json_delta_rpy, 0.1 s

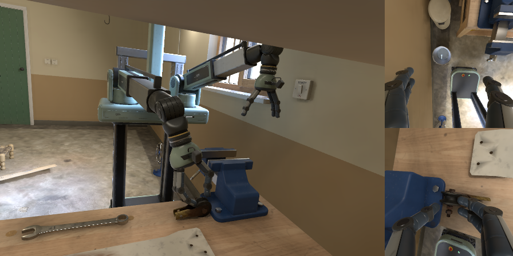R 810 -24 47, 29 32 -90, 20 -94 -27, 34, tips 0 -26 146, 12 24 147, -12 24 147. L 596 300 246, 0 0 -100, 0 -100 0, 126, tips 0 75 145, 12 -74 147, -12 -74 147. Camera 1295 -257 357, -90 36 -23, 35 93 10

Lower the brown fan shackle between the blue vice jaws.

{"right": {"position": {"x": -0.3, "y": -0.1, "z": -2.7}, "rotation": {"roll": -1.2, "pitch": -0.4, "yaw": 0.6}}}
